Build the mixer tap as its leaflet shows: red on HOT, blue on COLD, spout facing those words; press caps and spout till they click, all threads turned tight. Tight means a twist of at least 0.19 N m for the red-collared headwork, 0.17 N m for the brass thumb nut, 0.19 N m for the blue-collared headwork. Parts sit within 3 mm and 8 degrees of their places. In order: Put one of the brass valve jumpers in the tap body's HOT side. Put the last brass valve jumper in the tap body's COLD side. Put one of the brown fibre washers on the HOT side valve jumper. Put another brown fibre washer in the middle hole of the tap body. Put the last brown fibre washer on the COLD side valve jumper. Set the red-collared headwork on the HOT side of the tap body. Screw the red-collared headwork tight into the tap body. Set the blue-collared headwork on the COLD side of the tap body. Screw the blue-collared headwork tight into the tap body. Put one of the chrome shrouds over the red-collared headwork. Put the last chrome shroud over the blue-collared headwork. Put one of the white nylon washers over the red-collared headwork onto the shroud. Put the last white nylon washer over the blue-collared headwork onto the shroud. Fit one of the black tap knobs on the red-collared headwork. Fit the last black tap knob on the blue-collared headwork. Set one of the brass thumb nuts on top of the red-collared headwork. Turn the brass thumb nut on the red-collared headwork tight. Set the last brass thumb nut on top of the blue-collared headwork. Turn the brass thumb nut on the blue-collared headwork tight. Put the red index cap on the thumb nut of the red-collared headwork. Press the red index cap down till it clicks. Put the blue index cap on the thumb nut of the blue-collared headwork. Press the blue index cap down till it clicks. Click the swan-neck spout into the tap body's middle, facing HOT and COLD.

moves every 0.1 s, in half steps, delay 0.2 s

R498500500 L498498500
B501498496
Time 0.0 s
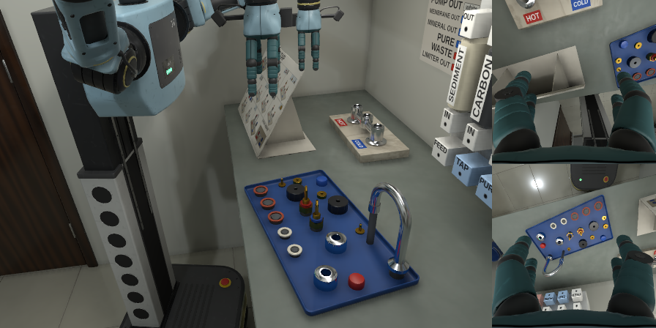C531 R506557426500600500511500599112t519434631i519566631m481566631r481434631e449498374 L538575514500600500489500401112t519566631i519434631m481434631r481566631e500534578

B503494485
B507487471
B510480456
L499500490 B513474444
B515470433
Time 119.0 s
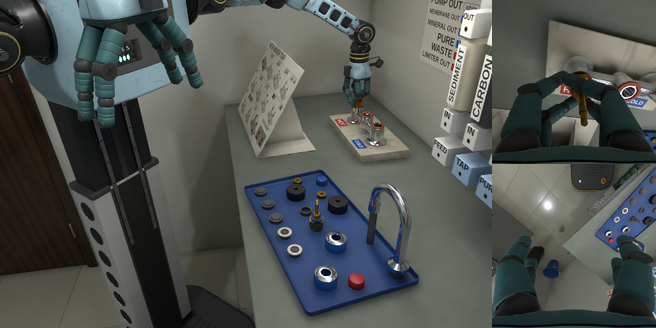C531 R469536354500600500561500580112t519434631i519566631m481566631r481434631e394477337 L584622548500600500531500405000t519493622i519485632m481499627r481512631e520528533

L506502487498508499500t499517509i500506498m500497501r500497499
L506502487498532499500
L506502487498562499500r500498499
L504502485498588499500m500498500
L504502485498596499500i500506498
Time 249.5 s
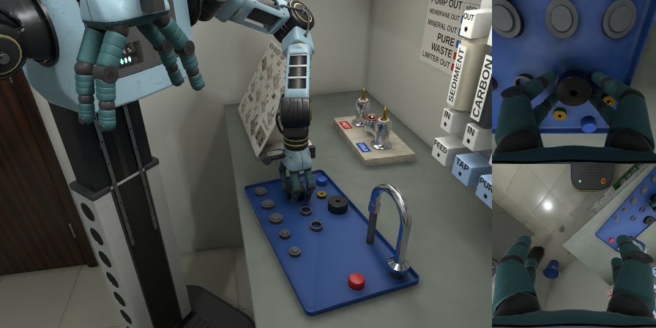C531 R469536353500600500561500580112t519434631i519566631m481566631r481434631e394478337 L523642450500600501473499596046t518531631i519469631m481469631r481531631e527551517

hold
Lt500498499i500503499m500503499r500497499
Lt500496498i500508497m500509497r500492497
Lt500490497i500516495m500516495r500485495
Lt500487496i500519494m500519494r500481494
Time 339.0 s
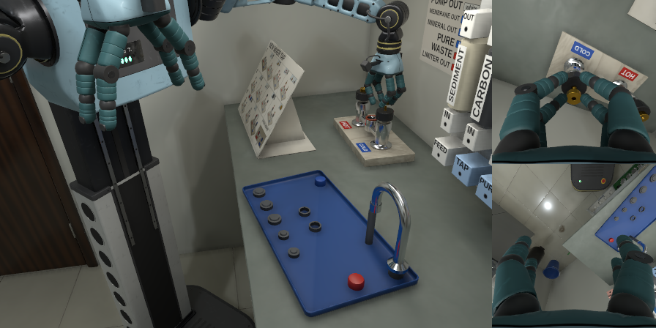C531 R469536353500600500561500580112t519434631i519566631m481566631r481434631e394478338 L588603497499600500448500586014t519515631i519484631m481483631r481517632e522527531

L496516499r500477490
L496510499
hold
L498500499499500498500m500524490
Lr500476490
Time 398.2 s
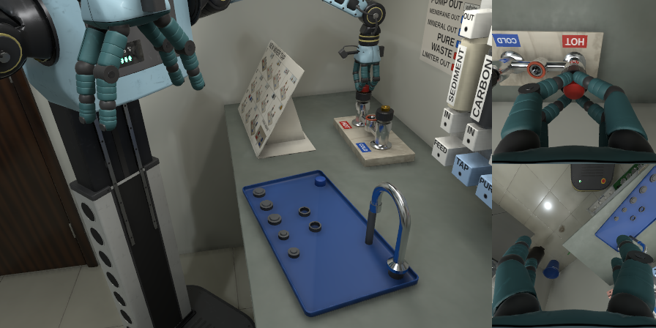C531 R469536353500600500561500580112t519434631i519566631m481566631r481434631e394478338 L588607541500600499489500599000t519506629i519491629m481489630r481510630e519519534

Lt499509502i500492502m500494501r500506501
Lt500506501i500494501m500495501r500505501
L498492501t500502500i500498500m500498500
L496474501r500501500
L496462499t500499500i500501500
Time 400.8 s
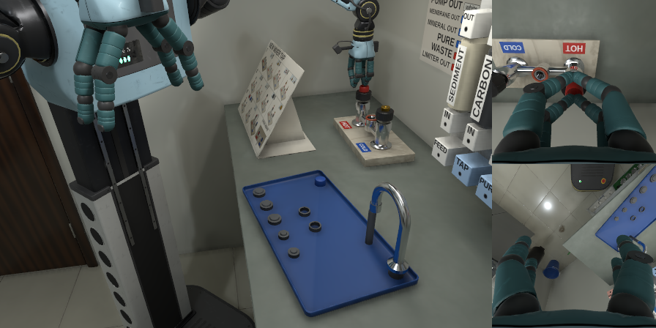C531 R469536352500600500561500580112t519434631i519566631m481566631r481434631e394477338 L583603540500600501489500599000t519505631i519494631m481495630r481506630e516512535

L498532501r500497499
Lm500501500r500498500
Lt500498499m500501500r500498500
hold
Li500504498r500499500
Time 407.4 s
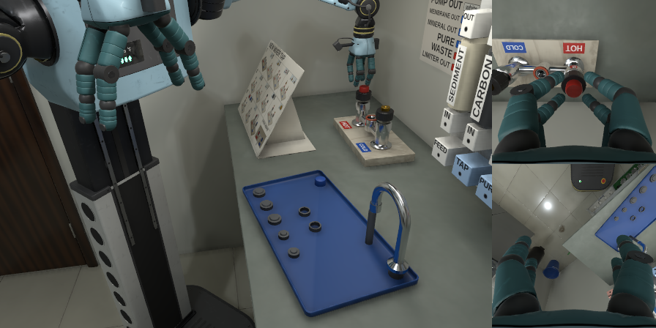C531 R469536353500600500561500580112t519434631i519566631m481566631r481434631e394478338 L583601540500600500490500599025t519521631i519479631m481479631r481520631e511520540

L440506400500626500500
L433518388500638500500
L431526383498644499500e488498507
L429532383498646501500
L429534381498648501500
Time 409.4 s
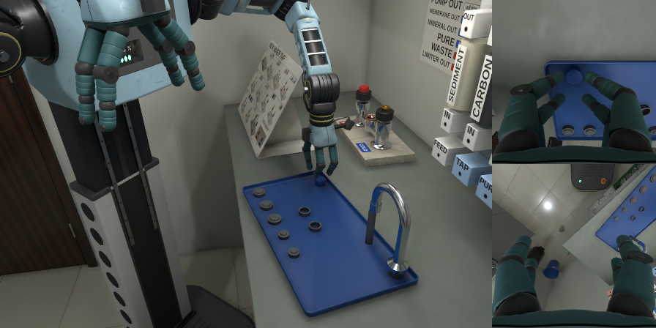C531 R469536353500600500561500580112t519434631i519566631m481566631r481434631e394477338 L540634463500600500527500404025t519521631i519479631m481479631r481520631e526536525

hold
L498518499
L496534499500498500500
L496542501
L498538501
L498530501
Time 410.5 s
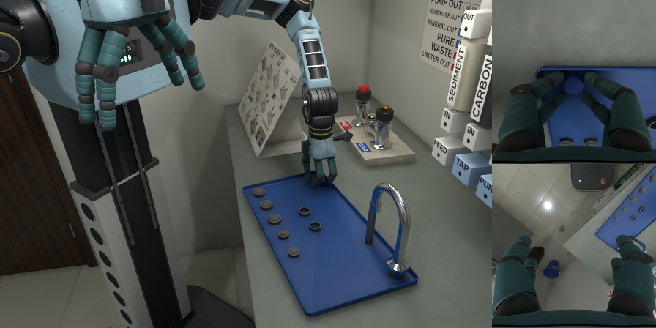C531 R469536353500600500561500580112t519434631i519566631m481566631r481434631e394477338 L539642462499600500528500404025t519521631i519479631m481479631r481520631e528540522

hold
Lt500495500i500506500m500506500r500495500
hold
Lt500495500m500506500
Lt500495500i500506500m500506500r500495500
Lt500495500i500506500m500506500
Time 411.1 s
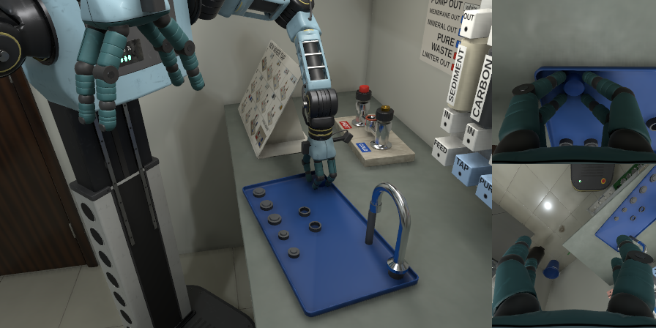C531 R469536353500600500561500580112t519434631i519566631m481566631r481434631e394477338 L539643462500600500528500404018t519518631i519483631m481483631r481517631e528540522

Lt500495500r500495500
Lt500499500i500502499m500502499r500499500
Lt500497498i500506497m500506497r500495498
Lt500494497i500511495m500510495r500491496
Li500510496m500509496
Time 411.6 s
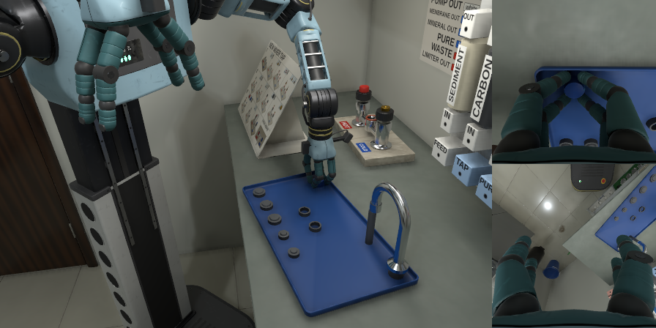C531 R469536353500600500561500580112t519434631i519566631m481566631r481434631e394477338 L539643462500600500528500404008t519512631i519488632m481488632r481513631e528540522

L499488502i500508497m500508497r500492497
L499470502500496500500
L512444510500476500500i500506498
L527424522500444500500i500504498m500505498r500495498
L547414534500410500500t499497499i500503499m500503499r500496499
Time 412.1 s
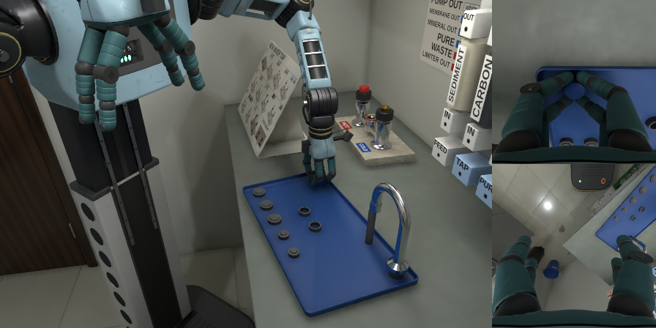C531 R469536353500600500561500580112t519434631i519566631m481566631r481434631e394477338 L539641463500600500528500404003t519511630i519492630m481492630r481510630e528540522

L559416543500388500500i500505498m500504499r500495498
L566422547500374500500t499496499i500506498m500505498r500494498
L569430550502370501500i500507497m500507497r500493497
L571436551502368501500
L571440551500366500500
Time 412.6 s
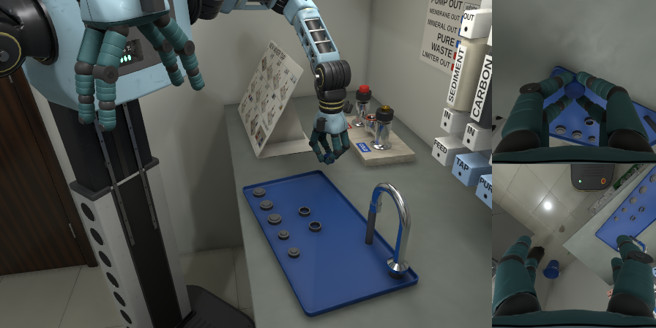C531 R469536353500600500561500580112t519434631i519566631m481566631r481434631e394477338 L548626469500600500575500433003t519510630i519491630m481491630r481510630e524531529

L573442551500366500500
L572444553500366500500
L574448554500368500500
L576450554500366500500
L576452554500366500500
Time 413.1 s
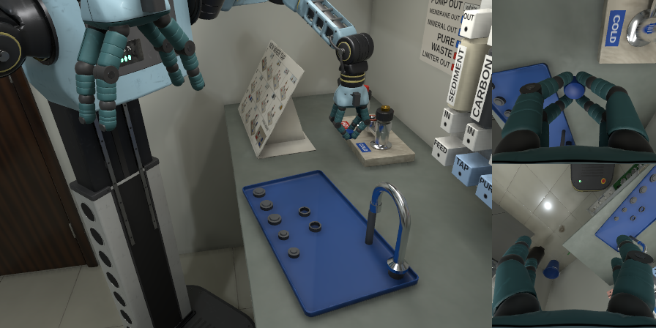C531 R469536353500600500561500580112t519434631i519566631m481566631r481434631e394477338 L562615479500600500598500518003t519510630i519491630m481491630r481510630e520525533

L578452557502366501500
L582454558502368499500
L585458561502370499500
L582468558501386498500
L572482553501412498500
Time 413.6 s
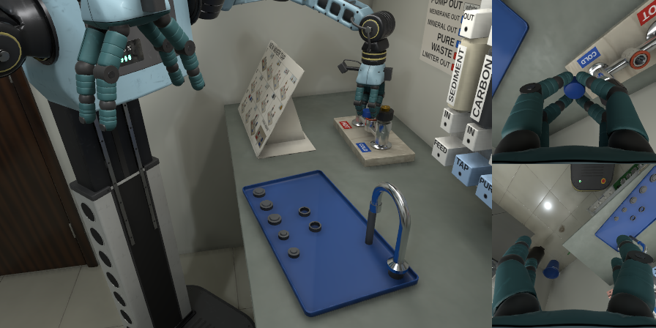C531 R469536353500600500561500580112t519434631i519566631m481566631r481434631e394477338 L578605490499600499547501588003t519510630i519491630m481491630r481510630e520524533

L553494540500444500500
L532498526501470498500
hold
hold
hold
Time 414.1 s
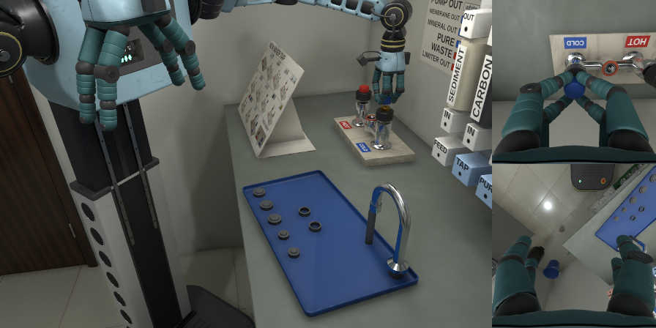C531 R469536353500600500561500580112t519434631i519566631m481566631r481434631e394477338 L592602499499600499491501600003t519510630i519491630m481491630r481510630e524527529

hold
hold
L496510499502502501500
L495522496
L495528496
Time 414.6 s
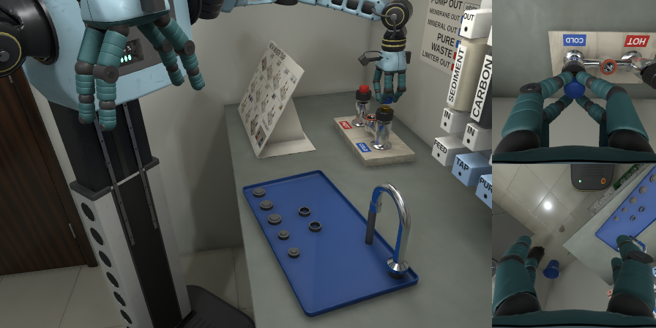C531 R469536353500600500561500580112t519434631i519566631m481566631r481434631e394477338 L592602500500600500489500599003t519510630i519491630m481491630r481510630e524527529

L497524497
L496518499
L496514501
hold
hold
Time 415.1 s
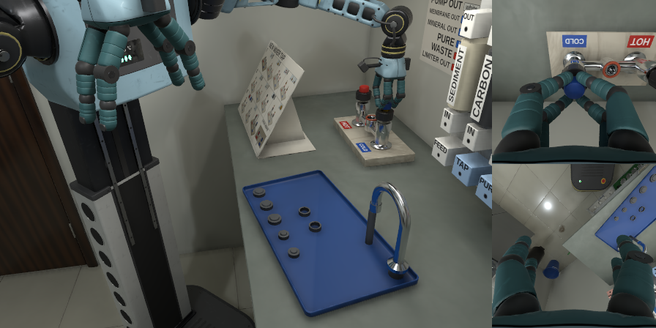C531 R469536353500600500561500580112t519434631i519566631m481566631r481434631e394477338 L592606500500600500490500599003t519510630i519491630m481491630r481510630e525529528

L498500499
Li501505498m501505498r501494497
Lt499497499i501503499m501503499r501496499
Li501504499m501504499
Lt500498499i501503499m501503499
Lt500499499i500501499m500501499r500499499
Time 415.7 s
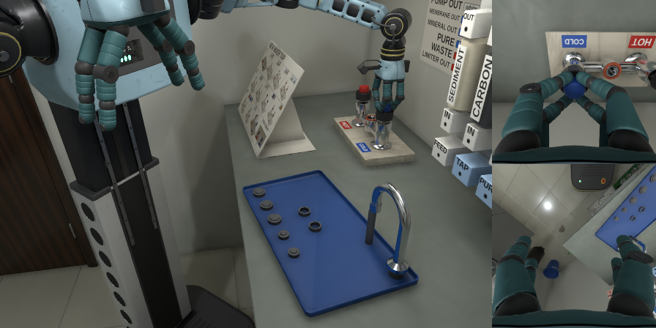C531 R469536353500600500561500580112t519434631i519566631m481566631r481434631e394477338 L592607500500600500490500599003t519510630i519491630m481491630r481510630e525529528

Lt500501500i500499500m500499500r500501500
Lt500503500i500497500m500497500r500503500
Lt500504500i500496500m500496500r500504500
Li500497500
Li500498500
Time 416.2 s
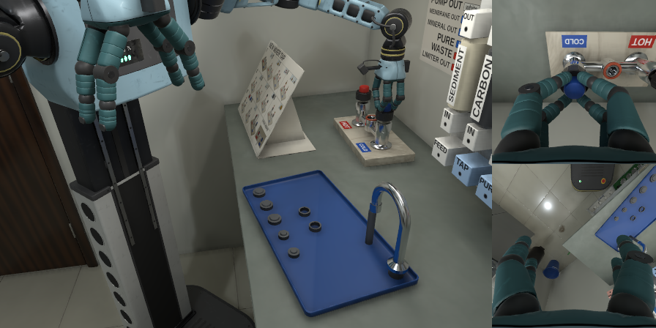C531 R469536353500600500561500580112t519434631i519566631m481566631r481434631e394477338 L592607500500600500490500599007t519512630i519489630m481489630r481512630e525529528

hold
L496494499i500498500m500498500
L496478499t500501500
L496462499t500501501i500498501m500498501r500501501
L498462499
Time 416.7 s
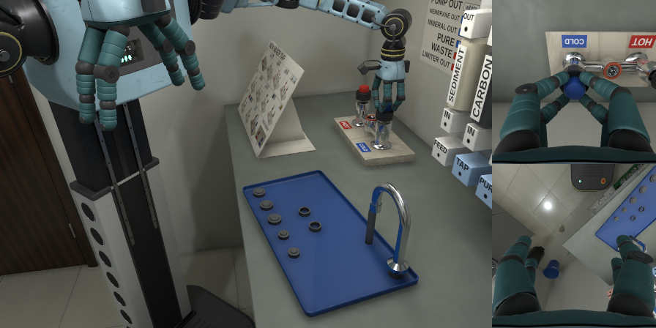C531 R469536353500600500561500580112t519434631i519566631m481566631r481434631e394477338 L592607500500600500490500599013t519515630i519486630m481486630r481515630e525529528

Lt499501501m500498501
Li500499500m500499500
hold
hold
L490498499t500494500i500505500m500505500r500495500
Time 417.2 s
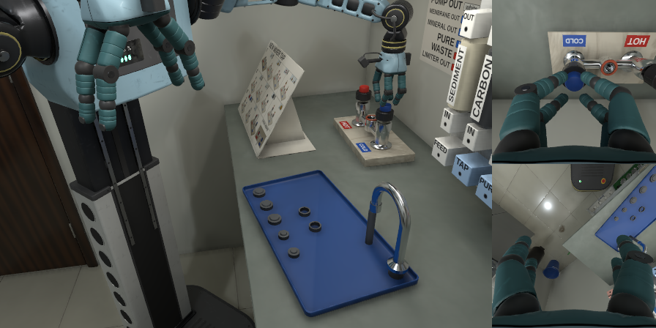C531 R469536353500600500561500580112t519434631i519566631m481566631r481434631e394477338 L592603500500600500490500599016t518516631i519484631m481484631r481516631e524528529

L484498500
L479498500t500494500i500505500m500505500r500495500
L477498500t500494500i500505500m500505500r500495500
L477500500500498500500t500494500i500505500m500505500r500495500
L477500500t500495500i500505500m500505500r500495500
L484502500i500505500m500505500r500495500
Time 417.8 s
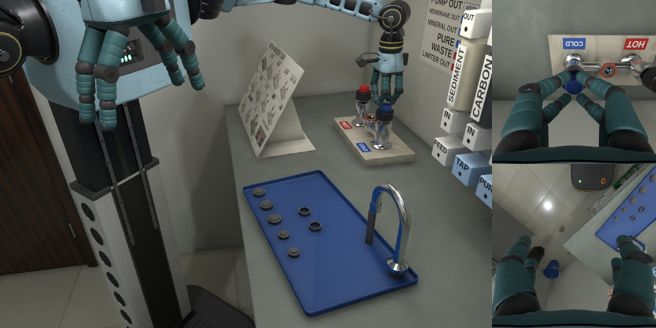C531 R469536353500600500561500580112t519434631i519566631m481566631r481434631e394477338 L590602500500600500490500599004t518509631i519489631m481489631r481511631e523526530

L490502499t500494498i500508497m500508497r500492497
L494506498t500489495i500515493m500514493r500486493
L496510499t500496498i500506498m500505498r500495498
L496516499
L496520499i500505497
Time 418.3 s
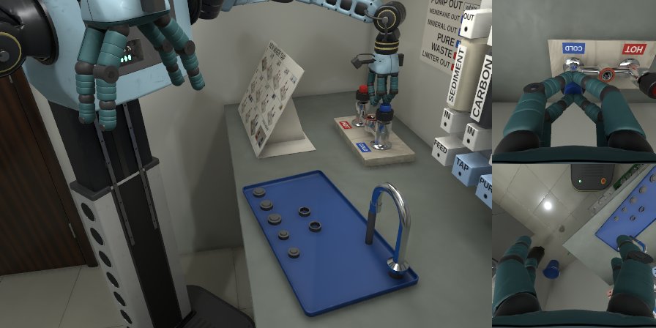C531 R469536353500600500561500580112t519434631i519566631m481566631r481434631e394477338 L587603500500600501489500599000t518504632i519493632m481494631r481506631e522525532

L496526499m500504498r500495498
L496530499r500495498
L498532499m500503499r500495498
L496532499t500497498r500495499
L498532499m500502499r500496499
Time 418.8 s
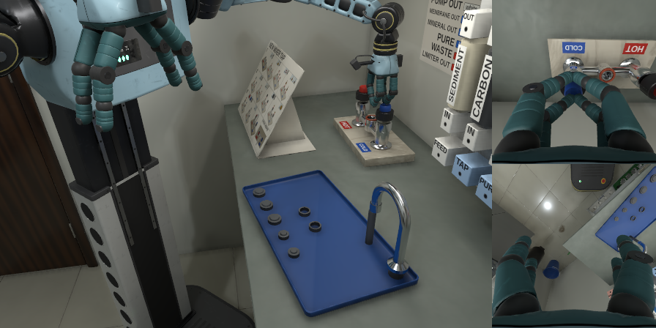C531 R468536352500600500561500580112t519434631i519566631m481566631r481434631e394477337 L587604500502600501489500599000t518505631i519492631m481495630r481507630e522525532

Li500505498
L498532499t500498499m500502500
Lm500502500
hold
Lr500496500
L498528499i500504498m500501501
L498518499t500504500i500498499m500495502r500502501
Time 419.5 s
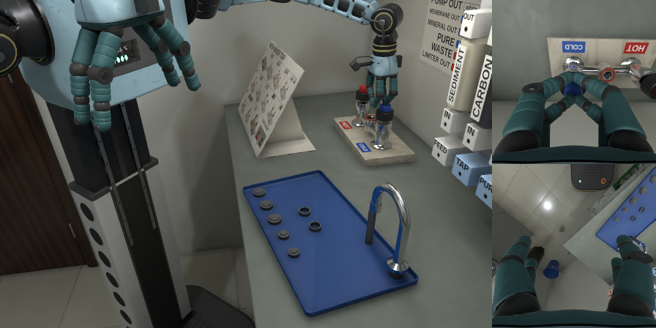C531 R468536352500600500561500580112t519434631i519566631m481566631r481434631e394477337 L587604500503600501489499599000t518505631i519492631m481495629r481507629e522526532

L498506499t500515500i500488500m500485502r500513502
L498498499t500521500i500481500m500478502r500520502
L496490499m500475503r500520502
L496486499m500474505r500512501
L494486498m500488502r500504500
Lm500498501
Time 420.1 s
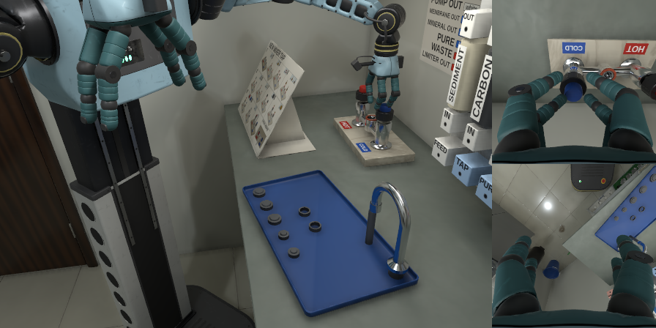C531 R470536353500600500561500580112t519434631i519566631m481566631r481434631e394477338 L588604499500600500489500599033t518525631i519476631m481477630r481525631e522526532

Lt500499500m500503500r500499500
L498502499
L498508499i500501500
L498512499
L498516501m500502500r500499500
